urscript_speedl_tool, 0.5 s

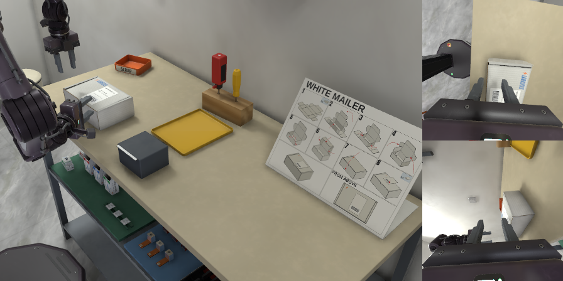R -385 730 1219, 26 9 96, -2 100 -8, 40. L -516 713 1464, 1 100 0, 72 -1 70, 40. Base. Camera 886, 1 58 82, 100 -1 0

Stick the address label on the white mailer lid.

speedl(in_tool([0.000, 0.000, 0.001, 0.00, 0.00, 0.00]), a=5) # right
rq_move(162) # right
speedl(in_tool([0.041, -0.004, -0.014, 0.00, 0.00, 0.00]), a=5) # left
rq_move(162) # left
set_base([0.000, 0.000, 0.000])
